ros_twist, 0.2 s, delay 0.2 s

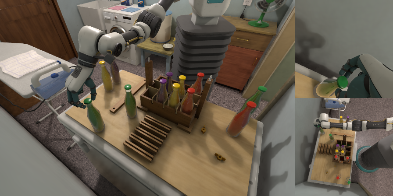R 589 -611 1042, 0 1 -100, 75 -66 -1, 31, tips 15 24 124, 24 70 125, 6 70 125, -10 40 66, -21 39 59. Base. Camera 974 -381 1425, -71 0 -70, 2 100 -3

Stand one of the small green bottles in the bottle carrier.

twist: {linear: {x: 0.000, y: 0.000, z: 0.000}, angular: {x: 0.00, y: 0.00, z: 0.00}}
gripper: {position: 0.021}
thumb: {thumb_x: 0.000, thumb_y: 0.007, thumb_z: 0.000}
index: {index_x: 0.000, index_y: -0.012, index_z: 0.000}
middle: {middle_x: 0.000, middle_y: -0.011, middle_z: 0.000}
ring: {ring_x: 0.000, ring_y: 0.000, ring_z: 0.000}
little: {little_x: 0.000, little_y: 0.000, little_z: 0.000}
cmd_vel: {linear: {x: 0.000, y: 0.000}, angular: {z: 0.00}}
